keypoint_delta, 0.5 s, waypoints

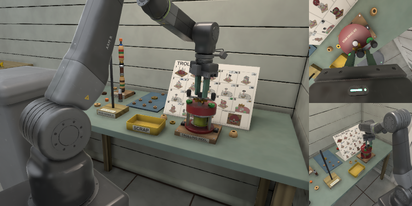R 186 235 794, 0 100 0, 48 0 -88, 33. Base. Camera 417, 1 33 94, 100 -2 0

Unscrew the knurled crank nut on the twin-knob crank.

R500500500559499494442499506
